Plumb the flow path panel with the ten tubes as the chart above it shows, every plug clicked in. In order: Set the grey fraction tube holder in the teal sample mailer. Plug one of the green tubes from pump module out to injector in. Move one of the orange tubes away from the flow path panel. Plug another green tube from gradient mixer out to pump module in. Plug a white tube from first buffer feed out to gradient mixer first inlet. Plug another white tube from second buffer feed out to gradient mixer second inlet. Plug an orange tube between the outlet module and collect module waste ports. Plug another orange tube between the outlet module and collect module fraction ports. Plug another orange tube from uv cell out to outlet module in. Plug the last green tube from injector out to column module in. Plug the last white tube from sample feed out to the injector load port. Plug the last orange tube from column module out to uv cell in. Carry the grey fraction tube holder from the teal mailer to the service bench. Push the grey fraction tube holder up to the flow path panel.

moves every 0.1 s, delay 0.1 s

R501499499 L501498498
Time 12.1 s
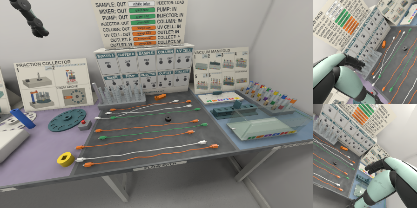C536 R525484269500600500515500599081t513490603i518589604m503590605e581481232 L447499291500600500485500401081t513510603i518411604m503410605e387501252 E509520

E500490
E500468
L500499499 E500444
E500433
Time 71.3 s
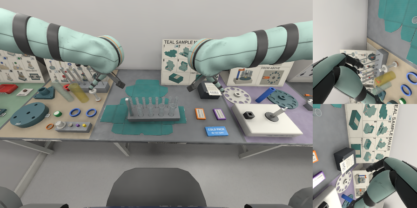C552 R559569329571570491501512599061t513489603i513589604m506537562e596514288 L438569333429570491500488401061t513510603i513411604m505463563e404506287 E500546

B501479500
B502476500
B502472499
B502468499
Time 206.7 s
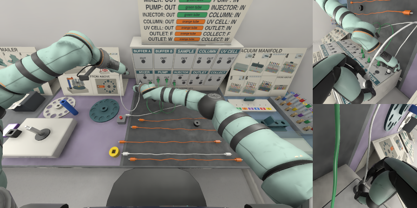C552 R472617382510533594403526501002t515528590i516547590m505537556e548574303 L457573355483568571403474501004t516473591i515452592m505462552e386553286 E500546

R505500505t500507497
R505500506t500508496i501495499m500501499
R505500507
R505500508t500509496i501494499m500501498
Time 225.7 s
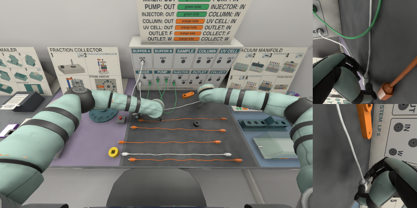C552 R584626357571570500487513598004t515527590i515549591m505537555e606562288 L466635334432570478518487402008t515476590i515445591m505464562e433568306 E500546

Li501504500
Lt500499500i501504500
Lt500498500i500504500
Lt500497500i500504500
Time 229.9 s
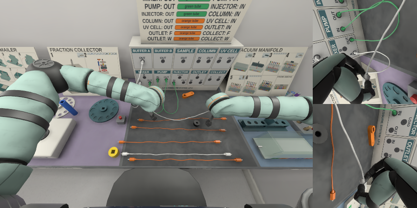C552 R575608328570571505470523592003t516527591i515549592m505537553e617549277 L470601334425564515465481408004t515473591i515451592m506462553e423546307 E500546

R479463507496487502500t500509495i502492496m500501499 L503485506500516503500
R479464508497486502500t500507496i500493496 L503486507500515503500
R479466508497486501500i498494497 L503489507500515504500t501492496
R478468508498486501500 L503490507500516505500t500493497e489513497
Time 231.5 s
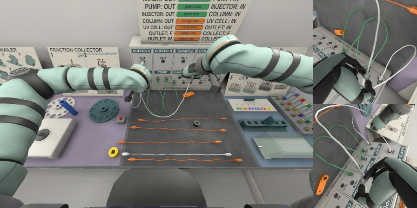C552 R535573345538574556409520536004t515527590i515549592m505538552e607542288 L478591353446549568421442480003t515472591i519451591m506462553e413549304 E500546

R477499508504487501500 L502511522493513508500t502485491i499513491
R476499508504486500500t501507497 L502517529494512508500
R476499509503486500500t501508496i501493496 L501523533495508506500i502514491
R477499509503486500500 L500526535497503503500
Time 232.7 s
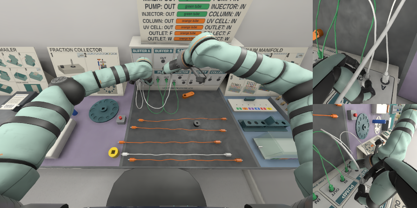C552 R516573354514570570402519501004t515527590i515549592m505538552e597548296 L480608380452551571428431501004t515472591i515451592m506462553e428559307 E500546

hold
hold
hold
hold
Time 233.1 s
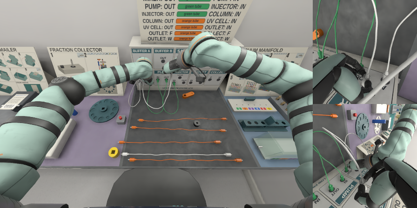C552 R515573354514570570402519501004t515527591i515549592m505538552e597548295 L480608380452551571428431501003t515472591i516451592m506462553e428559307 E500546

hold
hold
hold
hold
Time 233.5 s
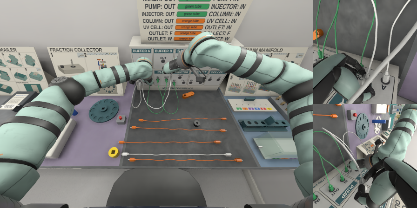C552 R515573354514570570402519501004t515527591i515549592m505538552e597548296 L480608380452551571428431501003t515472591i516451592m506462553e428559307 E500546

hold
hold
L498498500
L497498502
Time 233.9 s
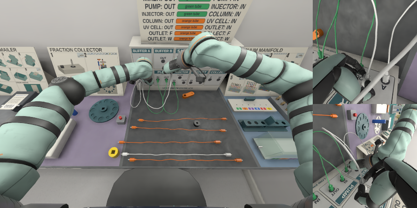C552 R515573354514570570402519501004t515527591i515549592m505538552e597548296 L479608381452551571428431501003t515472591i516451592m506462553e428559307 E500546

L498498502
L499498502
L499498502
L500499501
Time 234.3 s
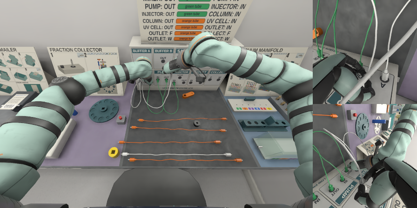C552 R515573354514570570402519501004t515527591i515549592m505538552e597548295 L479608382452551571428431501003t515472591i516451592m506462553e429559307 E500546

L500499501
L500498502
L501497502
L501497502t501490496i501509496
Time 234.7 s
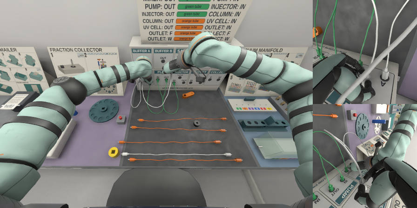C552 R516573354514570570402519501004t515527591i515549592m505538552e597548296 L479608383452551571428431501003t515472591i516451591m506462553e430559307 E500546

L501498502504503500500t501489495i501510495
L500498502507506500500t501487494i502512494
L498499501510509500500t500486493i502513493
R499499499 L498498501512511500500t500485492i503514492
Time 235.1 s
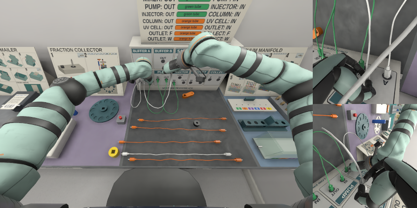C552 R515573354514570570402518501004t515527591i515549592m505538552e597548296 L480607384457546578428431501003t517472591i515451591m506462553e426560307 E500546

L498498501512512500500t500484491i503515491
L498498501512512500500
L498498500511511500500
L499498500509509500500
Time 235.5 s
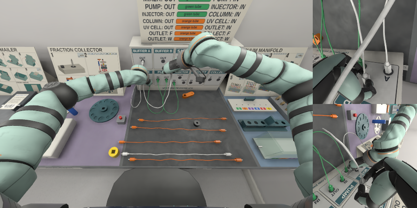C552 R515573354514570570402519501004t515527591i515549592m505538552e597548296 L480607384471531591428430501003t517472590i516451591m506462553e418563304 E500546

L500498501506505500500
hold
hold
hold
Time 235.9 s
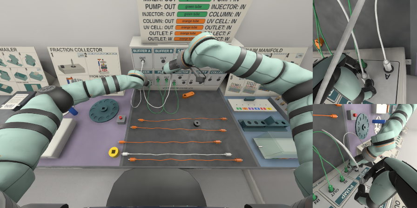C552 R516573354514570570402519501004t515527591i515549592m505538552e598548296 L480607384477525594428431501003t517472590i516451592m506462553e417565303 E500546

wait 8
Lt499485492
hold
Lt500478486i504521484
L500497501499501500500t501475483i505523481
L500496502i505524481
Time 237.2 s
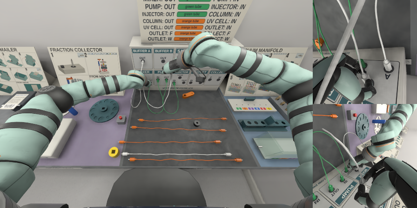C552 R515573354514570570402519501004t515527591i515549592m505538552e598548296 L480607384478525594428431502003t517472591i516451592m506462553e416564303 E500546

L500497503499501500500
L500497504t500475482
L500497505
L500497506
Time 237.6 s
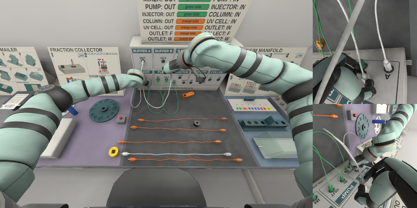C552 R516573354514570570402519501004t515527591i515549592m505538552e598548296 L480607385479527594428431503003t517472591i516451592m506462553e417564304 E500546

L499498506
L499498506501500505500
L500498506501500513500
L500498507500500517500
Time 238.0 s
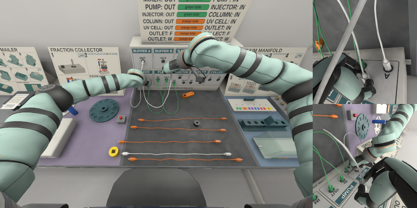C552 R516573354514570570402519501004t515527591i515549592m505538552e598548297 L480607385477524594434425503003t517472591i515451592m506462553e419563305 E500546

Rt500507497i501493496 L500498507500500518500t501475481
L499498505501500519500
L499499504500499519500
L499499504500499514500
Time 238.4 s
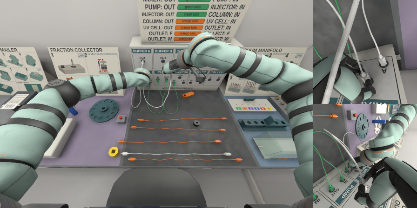C552 R515573354514570570402519501004t515527591i515549592m505538552e597548297 L480607386471516594458409503003t517471591i515451592m506462553e427560307 E500546

hold
hold
hold
hold
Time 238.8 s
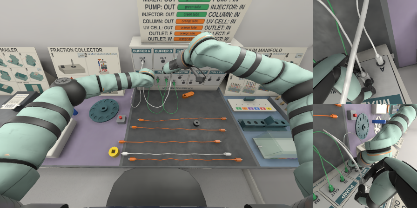C552 R515573354514570570402519501004t515527591i515549592m505538552e597548297 L480607386470515594462407503003t517471591i515451592m506462553e428560308 E500546

hold
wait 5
L500499500
hold
hold
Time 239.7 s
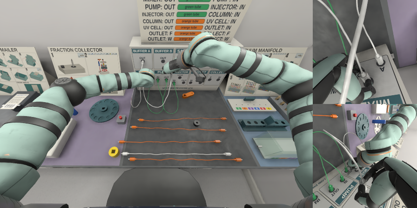C552 R515573354514570570402519501004t515527591i515549592m505538552e597548296 L480607386470515594462407502003t517471591i515451592m506462553e428560307 E500546

hold
L500498499
hold
hold
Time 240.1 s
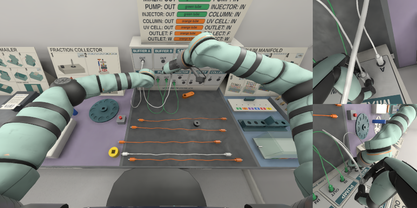C552 R515573354514570570402519501004t515527591i515549592m505538552e597548296 L480607385470515594462407503003t517471591i515451592m506462553e428560307 E500546

hold
L500498499
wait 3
Lt501477484i505522482
Lt500488494i502512494
Lt500501500i500501500
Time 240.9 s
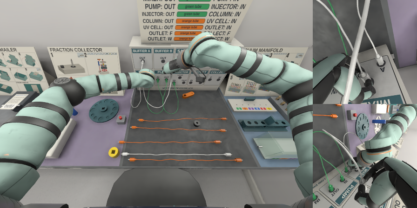C552 R515573354514570570402519501004t515527591i515549592m505538552e597548296 L480607385470515594462407503004t517473591i515450593m506462553e428560307 E500546

Li500499500
Lt500502500i500498500
Lt500502500i500497500
Lt500504500i500496500
Lt498505499i499495499m500501504
Lt498503499i499497499m500502506
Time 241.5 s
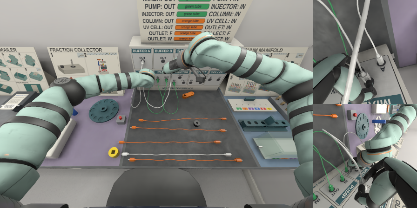C552 R515573354514570570402519501004t515527591i515549592m505538552e597548295 L480607385470515594462407503010t517476591i515446592m506462553e428560307 E500546

Lt498501500m500502506
Lm500500505
Lt499499500m500500504
hold
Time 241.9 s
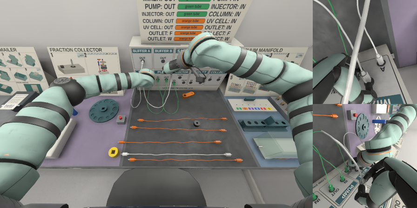C552 R515573354514570570402519501004t515527591i515549592m505538552e597548296 L480607385470515594462407502011t515477591i514444592m506464560e428560307 E500546

L499499500500500499500
L498499502500500498500
L498498501500500496500
L498498497501500494500
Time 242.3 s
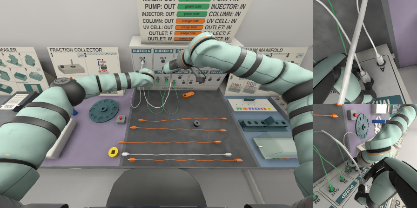C552 R515573354514570570402519501004t515527591i515549592m505538552e597548296 L480607386470516594459409503010t514477590i514444592m506464562e427560306 E500546

L499498493501500490500
L500498491501500487500
L499499491501500486500
L499498491501499485500
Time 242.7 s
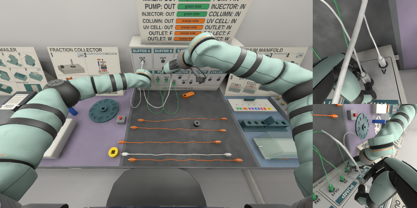C552 R515573354514570570402518501004t515527591i515549592m505538552e597548296 L480607383473519594446416502010t514477590i514444592m506464562e420562305 E500546

L500499491500499486500
L500499493501500488500
L499499494501500492500
L499498496500500495500
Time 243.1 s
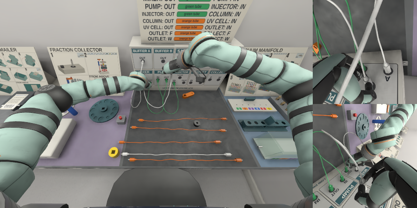C552 R515573354514570570402519501004t515527591i515549592m505538552e598548296 L480607380476524594430429500010t514477590i514444592m506464562e415565302 E500546

L500498497500500497500
hold
hold
L500500499i500501500
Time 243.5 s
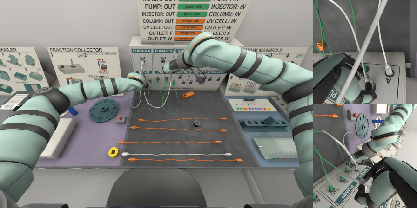C552 R515573354514570570402519501004t515527591i515549592m505538552e597548296 L480607380477524594428431500010t514477590i514444592m506464562e414565302 E500546

L500501499t500496500i500505500
hold
L500499499t500496500i500505500
Li500503500
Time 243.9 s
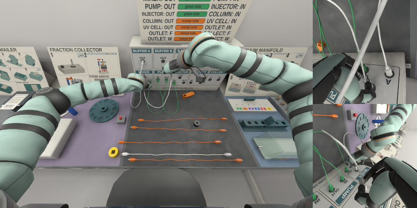C552 R515573354514570570402519501004t515527591i515549592m505538552e597548296 L480608380477524594428430500004t514473590i515449592m506464562e414566302 E500546

L500498500
L500498501t500498500i500501500
L500498502t500501499i500502499
L500497502t501496497i502507496m500500499
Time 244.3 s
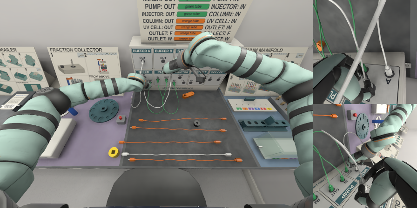C552 R515573354514570570402519501004t515527591i515549592m505538552e598548296 L480608380477524594428430500001t515471590i515451592m506464562e415565302 E500546

L499496501t501492496i502511494m500500497
L499496501
L499497502m500500497
L499498503t500493497i501508496m500500497
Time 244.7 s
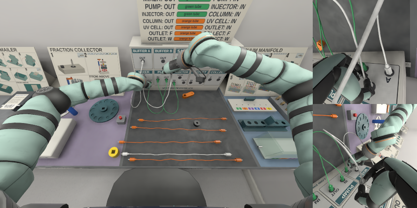C552 R515573354514570570402519501004t515527591i515548592m505538552e597548296 L480607381477525594428431500000t515471589i516453590m506464559e414565303 E500546

L499498505t500494498i501507498
L499499506t500495498i501505498m500500497
L498499507t500496499i501504499
Lm500500497
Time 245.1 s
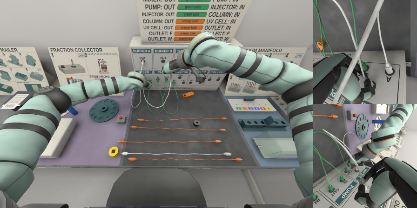C552 R515573354514570570402519501004t515527591i515549592m505538552e597548297 L480607382477524594428431500000t516471589i516454590m506464556e415565304 E500546

Lt499496499
Lt499495498i500504499m500499498
Lt499494498i500505499
Lm500499499
